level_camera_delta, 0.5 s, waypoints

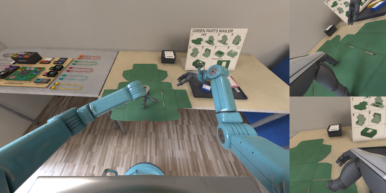R 233 451 480, -71 71 3, 31 28 91, 62, tips 15 8 125, 21 86 126, 4 85 125. L 7 500 374, 4 100 1, -21 2 -98, 96, tips 15 12 123, 21 -101 126, 3 -106 125. Base. Head 0 52. Camera 1316, 0 79 62, 100 0 0

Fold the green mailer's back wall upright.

R486514514487511528499t500500500i500500500m500500500 L503502496528500500500t501499500i500496498m501500501 B500500500
